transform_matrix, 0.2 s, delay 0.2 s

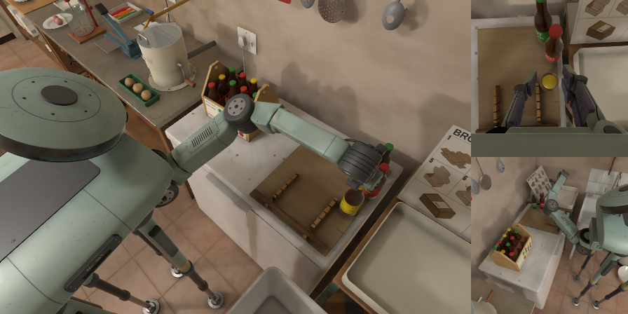R 578 -535 213, 49 -11 -86, -21 -98 0, 46. Base. Camera 42 -525 945, 44 40 -81, 58 -81 -8
matrix: 0.845 -0.214 0.491 0.578 -0.184 -0.977 -0.109 -0.535 0.503 0.001 -0.864 0.213; gripper: 0.046
base: 0.000 0.000 0.000

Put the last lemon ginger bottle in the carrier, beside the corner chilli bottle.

matrix: 0.846 -0.214 0.489 0.577 -0.188 -0.977 -0.102 -0.534 0.500 -0.006 -0.866 0.180
